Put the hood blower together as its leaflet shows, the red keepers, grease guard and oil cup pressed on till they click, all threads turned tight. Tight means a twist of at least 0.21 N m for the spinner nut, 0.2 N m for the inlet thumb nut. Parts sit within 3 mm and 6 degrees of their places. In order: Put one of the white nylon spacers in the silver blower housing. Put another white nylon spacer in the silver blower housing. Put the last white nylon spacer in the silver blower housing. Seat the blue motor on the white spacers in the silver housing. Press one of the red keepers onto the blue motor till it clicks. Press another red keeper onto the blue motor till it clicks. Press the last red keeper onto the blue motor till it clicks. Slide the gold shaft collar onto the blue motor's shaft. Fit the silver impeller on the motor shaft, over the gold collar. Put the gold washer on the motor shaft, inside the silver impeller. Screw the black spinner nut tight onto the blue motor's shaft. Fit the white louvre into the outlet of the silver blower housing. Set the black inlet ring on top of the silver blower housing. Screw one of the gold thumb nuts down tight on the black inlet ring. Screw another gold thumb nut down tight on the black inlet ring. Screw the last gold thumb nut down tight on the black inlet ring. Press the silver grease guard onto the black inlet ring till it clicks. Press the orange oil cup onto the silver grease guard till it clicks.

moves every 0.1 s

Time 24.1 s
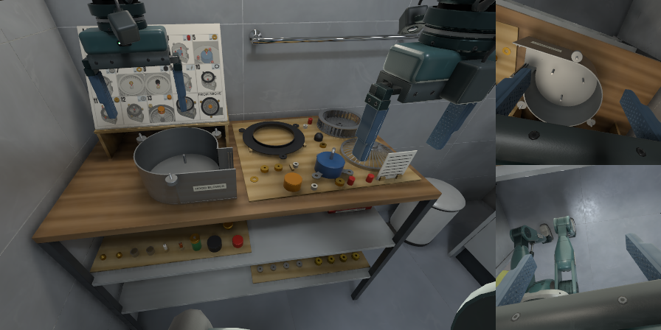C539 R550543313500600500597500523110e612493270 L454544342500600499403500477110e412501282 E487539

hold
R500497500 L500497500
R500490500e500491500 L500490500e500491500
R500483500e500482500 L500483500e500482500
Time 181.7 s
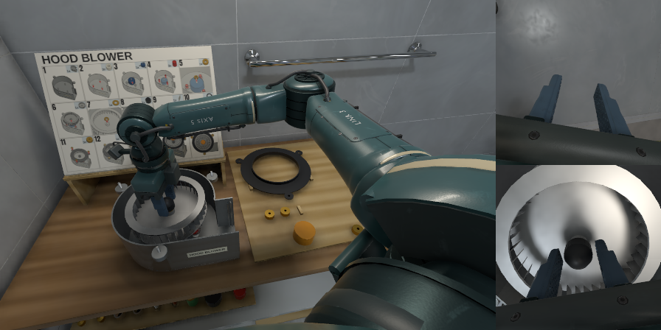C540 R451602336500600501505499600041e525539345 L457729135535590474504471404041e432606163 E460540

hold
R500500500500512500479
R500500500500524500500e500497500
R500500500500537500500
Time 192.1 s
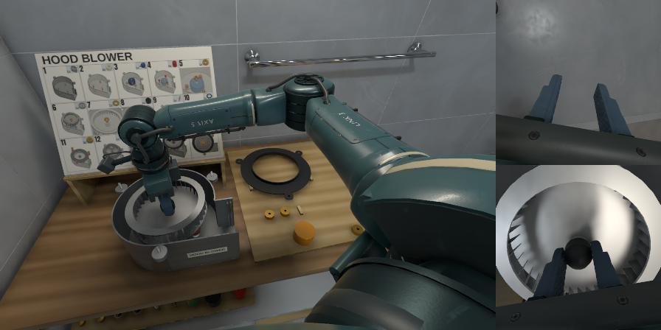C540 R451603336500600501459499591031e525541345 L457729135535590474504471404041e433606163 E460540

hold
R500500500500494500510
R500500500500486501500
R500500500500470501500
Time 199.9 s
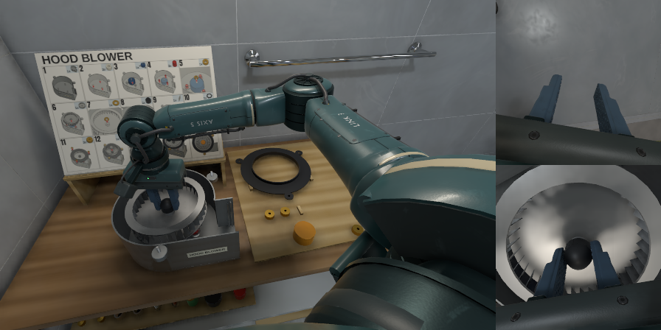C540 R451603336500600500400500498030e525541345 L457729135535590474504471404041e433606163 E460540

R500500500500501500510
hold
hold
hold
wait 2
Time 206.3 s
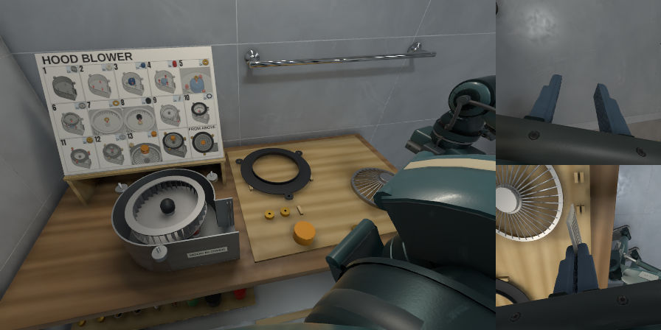C540 R595591340500600500539500408002e617544269 L457729135535590474504471404041e433606163 E460540

R453487495500482500500
R452489494499482501500
R452491494499482501500e499489522
R451492494500482500500e498488526
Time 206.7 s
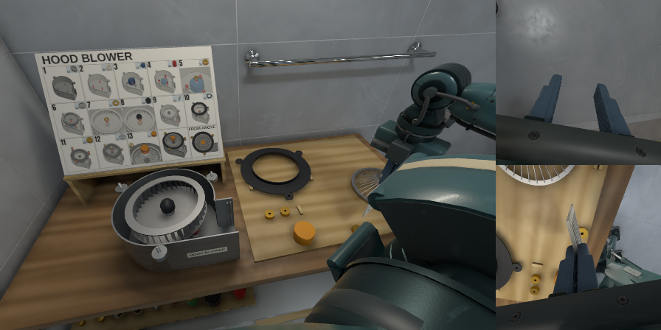C540 R572585337500600500565500424002e616540276 L457729135535590474504471404041e433606163 E460540

R451492494500482500500e496494531
R452492495500482501500e493498536
R453493495500483501500e490499540
R452493494500483501500
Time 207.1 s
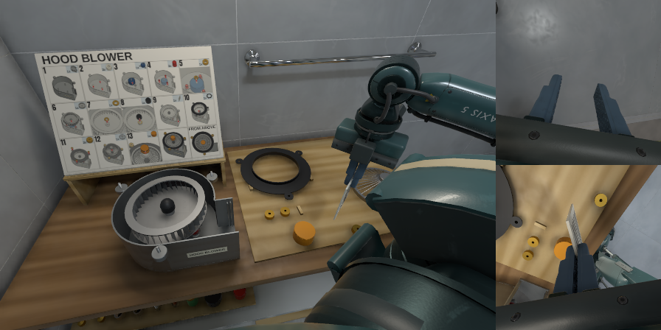C540 R550582335500600501583500444002e613538292 L457729135535590474504471404041e433606163 E460540

R451493494500482500500
R452493494499482500500
R452493495499482500500
R452494495500482501500
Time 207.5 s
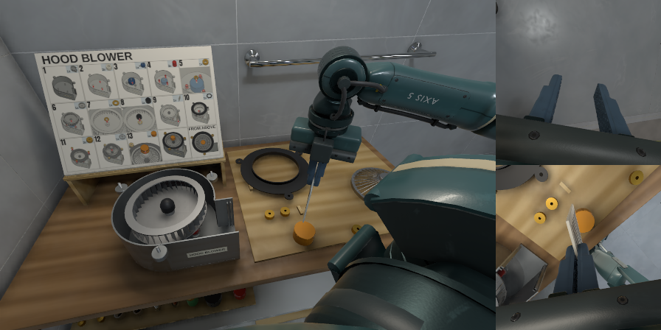C540 R532579332501600500594499465002e603537313 L457729135535590474504471404041e433606163 E460540

R452494494500483501500
R452494494500483501500
R452493494500482501500e455494537
R452494494500482500500e452490533
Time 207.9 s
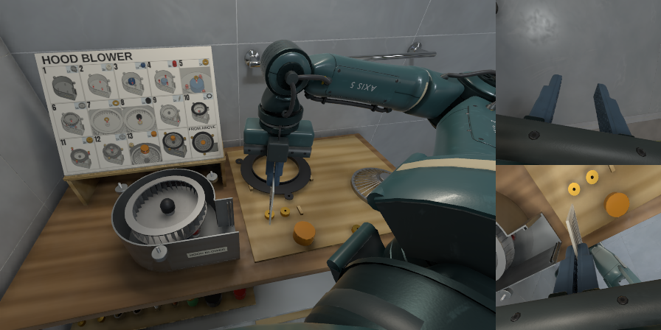C540 R511576330500600500600500492002e584536332 L457729135535590474504471404041e433606163 E460540

R453494495500483500500e451492529
R455496495500484501500
R466501496500487501500
R478505497500492501500
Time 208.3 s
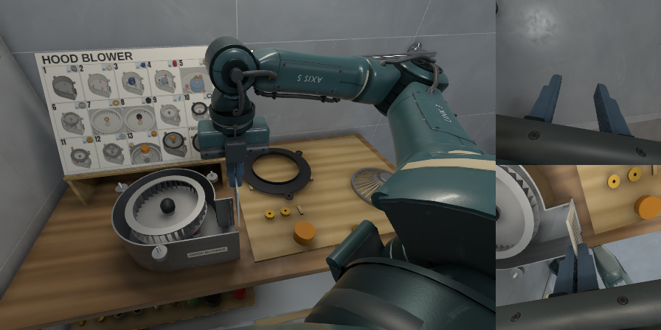C540 R491575328500600500599500517002e565533342 L457729135535590474504471404041e433606163 E460540

R490504498500496501500
R497502500
R500500500500500500500
hold
R500500500
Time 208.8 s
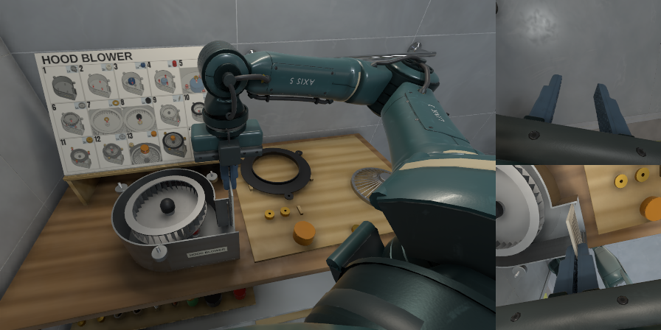C540 R490576327500600500598500519002e562533343 L457729135535590474504471404041e433606163 E460540

R500502500
R500503500
R500503499
R500504499
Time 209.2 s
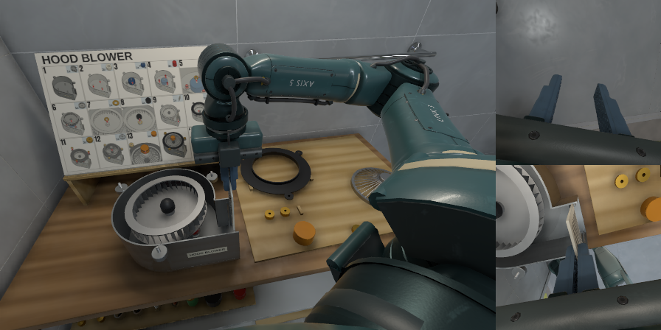C540 R490577327500600500598500519002e562534343 L457729135535590474504471404041e433606163 E460540

R499504499500500499500
R499505499500500499500
R500500501500500500500
R500500501
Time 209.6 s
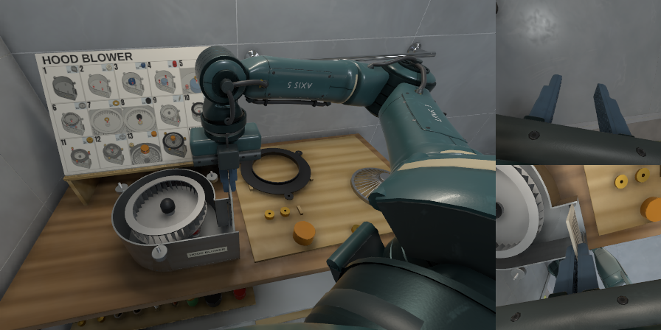C540 R489577327500600502598499519002e561534343 L457729135535590474504471404041e433606163 E460540

hold
hold
hold
hold
R500498499
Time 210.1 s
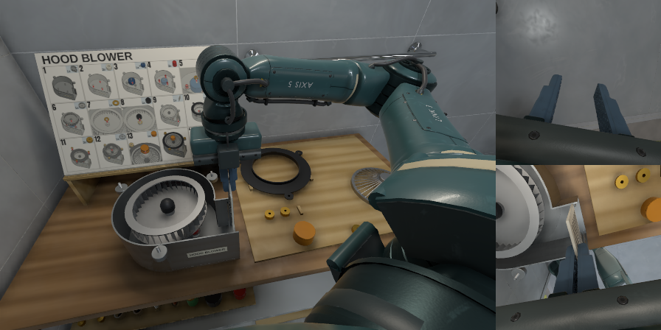C540 R489577327500600501598500519002e561534343 L457729135535590474504471404041e433606163 E460540

R500495499
hold
hold
hold
R500501500
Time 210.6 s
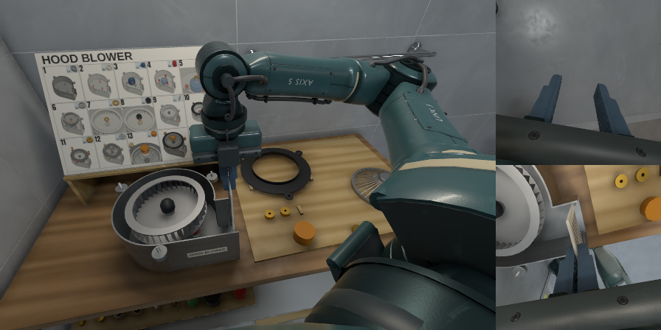C540 R489576327500600501598500519002e561533343 L457729135535590474504471404041e433606163 E460540

R500503500
R500504500
R500504499499499499500
R500505499
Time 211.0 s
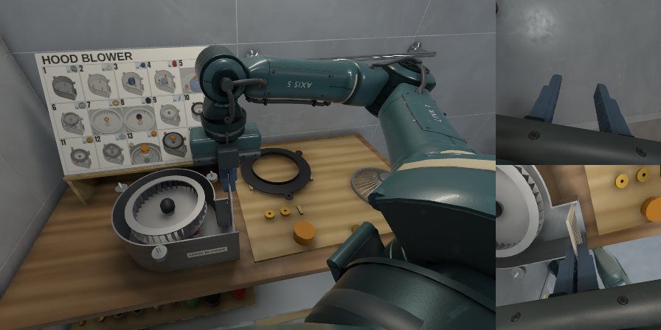C540 R489577327500600501598499519002e561534343 L457729135535590474504471404041e433606163 E460540

R500507499
R500500500499500500500
hold
hold
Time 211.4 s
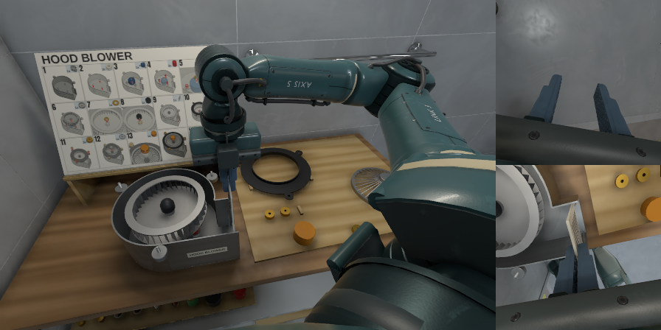C540 R489577327501600501598499519002e561534343 L457729135535590474504471404041e433606163 E460540

hold
hold
hold
R500497500
R500495500
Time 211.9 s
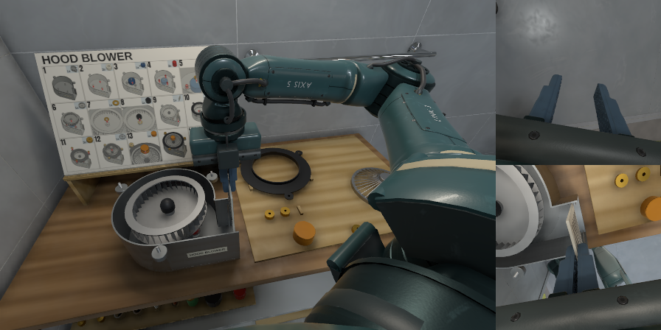C540 R489577327501600500598499519002e561534343 L457729135535590474504471404041e433606163 E460540

R500496500
hold
hold
hold
R499502500
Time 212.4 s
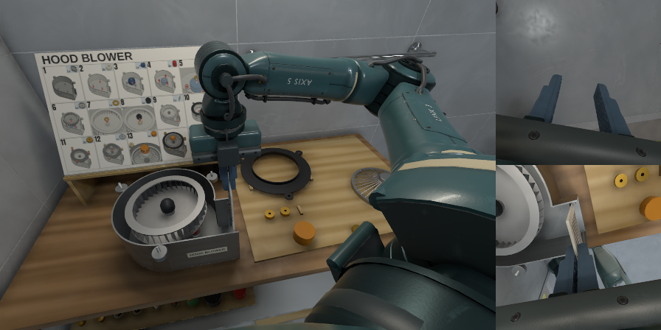C540 R489576327501600500598499519002e561534343 L457729135535590474504471404041e433606163 E460540

R499504500
R500505499
R500505499500500501500
R500505500
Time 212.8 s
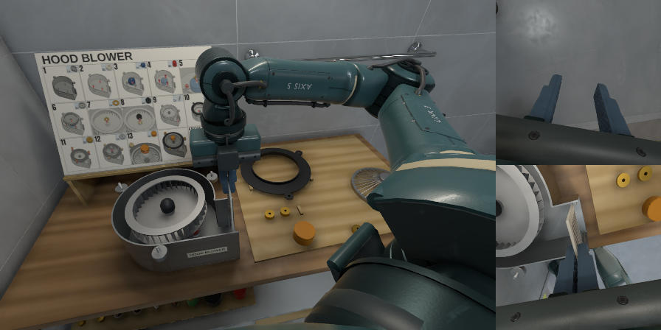C540 R489578327500600500598500519002e561534343 L457729135535590474504471404041e433606163 E460540

R500505500
R500506500
R500506500
R500500500
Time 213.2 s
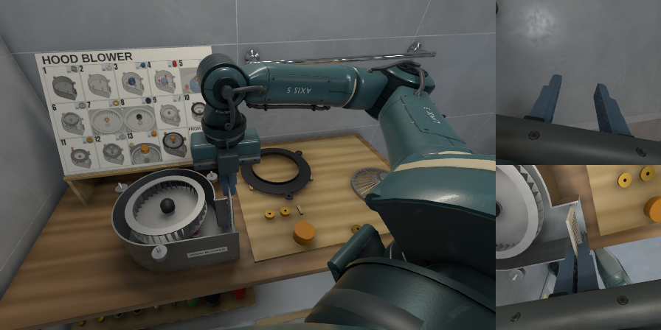C540 R489580327500600500598500519002e561535343 L457729135535590474504471404041e433606163 E460540

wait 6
R500501500
R500502500
R500503500
hold
R501504500
R500503500
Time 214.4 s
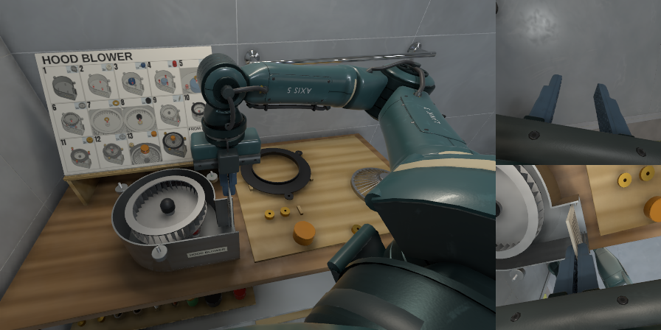C540 R489580327500600500598500519002e562535343 L457729135535590474504471404041e433606163 E460540

hold
R500503501
R501504500
R501503499
hold
